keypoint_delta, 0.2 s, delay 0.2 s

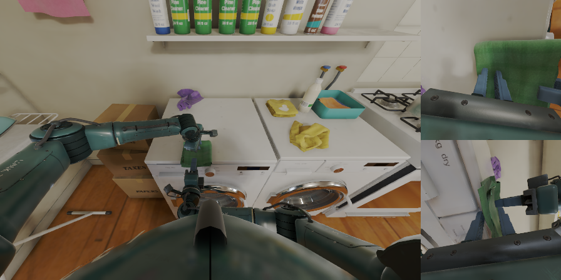R -70 508 361, 0 8 100, 1 -100 8, 30. L -56 487 453, 11 91 40, -24 42 -88, 15. Base. Head 0 45. Camera 1358, 0 71 71, 100 0 0

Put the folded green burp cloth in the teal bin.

R500500500500494501499507500 L500501501499502496501498503
